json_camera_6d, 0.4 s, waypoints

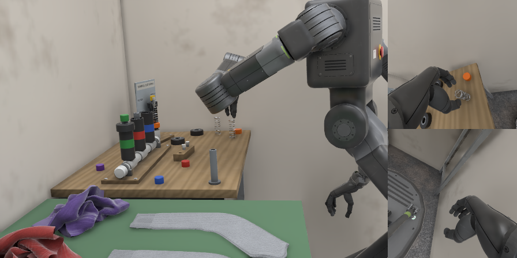R 577 334 1683, 6 98 20, -86 -5 51, 40, tips 15 20 124, 21 74 126, 4 75 125, -12 75 122, -28 77 109. L 146 -61 1644, 6 98 20, 19 19 -96, 40, tips 16 -20 125, 24 -74 126, 7 -74 125, -10 -40 66, -22 -39 59. Base. Camera 1180, -6 -98 -20
{"right": {"position": [0.577, 0.334, 1.683], "rotation": [-0.506, 0.205, -0.838, -0.861, -0.053, 0.506], "gripper": 0.040, "thumb": [0.015, 0.020, 0.124], "index": [0.021, 0.074, 0.126], "middle": [0.004, 0.075, 0.125], "ring": [-0.012, 0.075, 0.122], "little": [-0.028, 0.077, 0.109]}, "left": {"position": [0.146, -0.061, 1.644], "rotation": [0.981, -0.095, 0.170, 0.185, 0.190, -0.964], "gripper": 0.040, "thumb": [0.016, -0.020, 0.125], "index": [0.024, -0.074, 0.126], "middle": [0.007, -0.074, 0.125], "ring": [-0.010, -0.040, 0.066], "little": [-0.022, -0.039, 0.059]}, "base": [0.000, 0.000, 0.000]}

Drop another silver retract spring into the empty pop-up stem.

{"right": {"position": [0.577, 0.334, 1.683], "rotation": [-0.505, 0.204, -0.838, -0.861, -0.053, 0.506], "gripper": 0.040, "thumb": [0.015, 0.020, 0.124], "index": [0.021, 0.075, 0.126], "middle": [0.004, 0.074, 0.125], "ring": [-0.012, 0.075, 0.122], "little": [-0.028, 0.077, 0.109]}, "left": {"position": [0.148, -0.040, 1.648], "rotation": [0.986, -0.088, 0.142, 0.156, 0.193, -0.969], "gripper": 0.022, "thumb": [0.015, -0.029, 0.125], "index": [0.024, -0.063, 0.126], "middle": [0.007, -0.065, 0.125], "ring": [-0.010, -0.040, 0.065], "little": [-0.021, -0.039, 0.060]}, "base": [0.000, 0.000, 0.000]}
